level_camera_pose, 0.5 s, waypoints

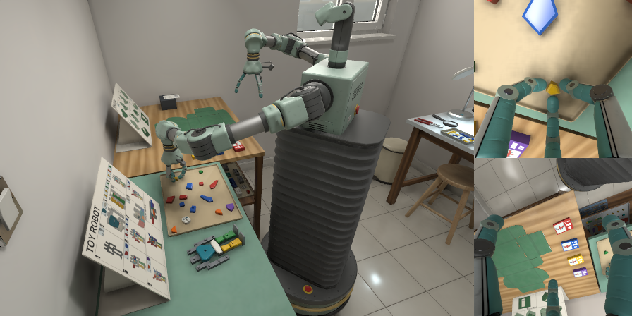R 73 438 1330, 0 100 0, -55 0 -83, 142, tips 0 -82 147, 71 41 147, -71 41 147. L -293 729 994, 0 100 0, -28 0 -96, 23, tips 0 20 146, 17 -10 147, -17 -10 147. Base. Camera 748, -1 54 84, 100 1 0
R518610583500600500445500417142t500500500i500500500m500500500 L427682498500600500472500404023t500500500i500500500m500500500 B500500500

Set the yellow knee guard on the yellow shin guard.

R518610582500600500445500417142 L427682498500600500472500404000t500498500i496502499m509505499
